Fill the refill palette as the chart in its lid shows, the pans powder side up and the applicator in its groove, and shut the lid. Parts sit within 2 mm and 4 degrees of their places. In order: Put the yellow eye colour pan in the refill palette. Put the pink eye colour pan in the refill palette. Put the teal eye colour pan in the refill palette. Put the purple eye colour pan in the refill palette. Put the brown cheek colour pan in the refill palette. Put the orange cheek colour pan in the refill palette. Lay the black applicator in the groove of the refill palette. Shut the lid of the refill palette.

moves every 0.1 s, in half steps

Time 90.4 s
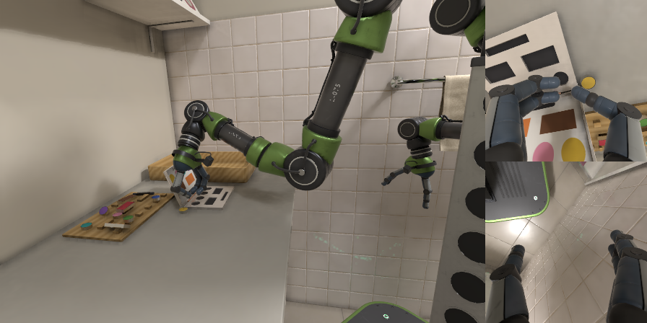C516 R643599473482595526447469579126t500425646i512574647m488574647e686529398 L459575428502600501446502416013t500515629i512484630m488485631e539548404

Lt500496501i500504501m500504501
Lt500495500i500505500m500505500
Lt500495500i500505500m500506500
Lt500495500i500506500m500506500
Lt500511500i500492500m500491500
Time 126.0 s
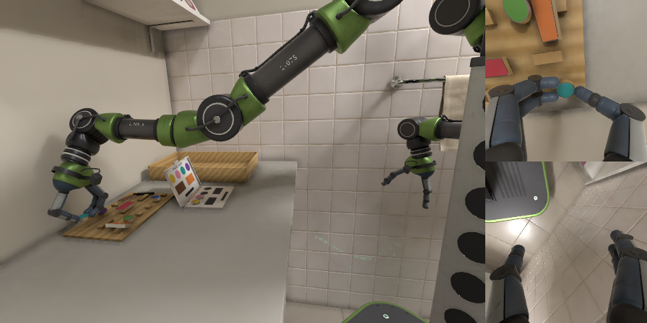C516 R642599473482595526447469579126t500425646i512574647m488574647e686529398 L396575400500600500456500410019t500519629i512483631m488483631e490516402

L523496498
L547496496500502500500
L581496492500504500500
L606494489500506500500
L625494488500506500500
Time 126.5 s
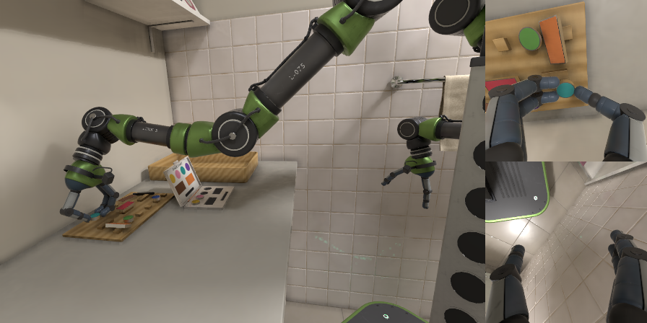C516 R642599473483595526447469579126t500425646i512574647m488574647e686529398 L406575400500600500455500411019t500519629i512483631m488483631e499527401

L636494486500506500500
L639494491500508500500
L640494496498508499500
L638494510499508498500
L634494527499508498500
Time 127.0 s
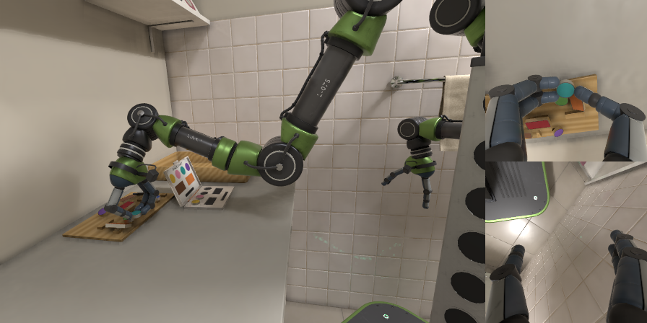C516 R643599473483595526447469579126t500425646i512574647m488574647e686529398 L433574399499600499450499413019t500519629i512483631m488483631e524544398

L625496550501508498500
L614496571500508500500
L596498591500508500500
L579498608498508499500
L561498622499508498500
